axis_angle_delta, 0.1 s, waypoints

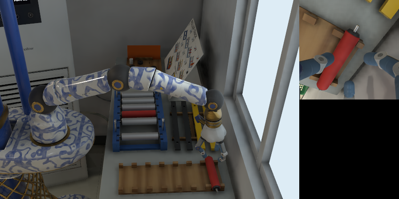R 705 -129 89, 11 1 -99, 99 4 11, 51, tips 0 -34 146, 29 16 147, -29 17 146. Base. Camera 442 -1184 1071, 1 82 -57, 100 -1 0

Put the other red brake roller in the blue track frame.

position: 0.4 -3.4 -2.7; rotation: 0.54 0.78 -0.32 0.5; gripper: 5.1; thumb: 0.0 0.0 0.0; index: 0.0 0.1 0.0; middle: 0.0 0.0 0.0
base: 0.0 0.1 0.0
